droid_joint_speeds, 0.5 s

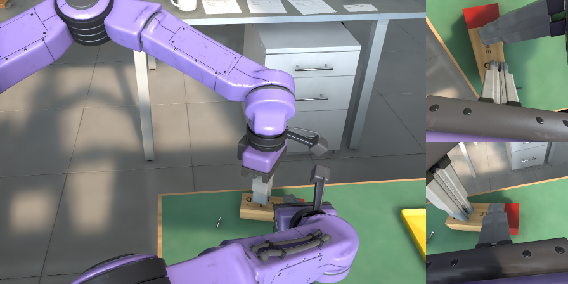R joints 97 -9 31 42 60 -52 88, 642 148 822, 11 89 -44, 99 -12 1, 0. L joints 113 25 53 76 94 84 -24, 593 169 833, 1 0 -100, -62 -78 0, 3. Torso joints 626. Camera 376 -422 1403, 17 79 -59, 98 -20 1

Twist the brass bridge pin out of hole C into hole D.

[0.00, 0.00, 0.00, 0.00, 0.00, 0.00, 0.00, 1.00, 0.03, 0.02, 0.00, 0.03, 0.00, 0.01, 0.00, 1.00, 0.000]
